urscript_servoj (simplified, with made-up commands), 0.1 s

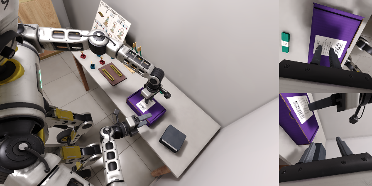R joints 53 52 -102 124 -36 -74 15, 461 -161 128, 97 9 -20, 20 4 98, 63. L joints 86 -9 -108 43 101 -75 -21, 532 -48 94, 0 0 -100, -95 -31 0, 22. Torso joints 340. Base. Camera 248 -371 783, 31 46 -83, 91 -40 11
right: servoj([0.9321, 0.9068, -1.7824, 2.1693, -0.6343, -1.2918, 0.2561])
right: rq_move(110)
left: servoj([1.5061, -0.1574, -1.8866, 0.7437, 1.7542, -1.3160, -0.3646])
left: rq_move(203)
set_torso([0.340])
set_base([0.000, 0.000, 0.0000])

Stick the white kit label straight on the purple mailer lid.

right: servoj([0.9723, 1.0249, -1.7573, 2.1926, -0.6074, -1.1862, 0.2740])
right: rq_move(96)
left: servoj([1.5115, -0.1211, -1.8931, 0.8845, 1.7266, -1.2881, -0.2591])
left: rq_move(197)
set_base([0.000, 0.000, 0.0001])
